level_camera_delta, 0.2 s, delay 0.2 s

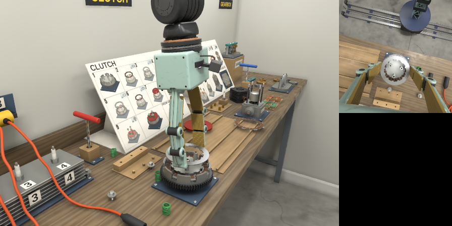R 58 324 591, 12 99 -6, -47 0 -88, 106. Camera 1250, 1 36 93, 100 -2 0

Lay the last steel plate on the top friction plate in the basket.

R499506500500500501489
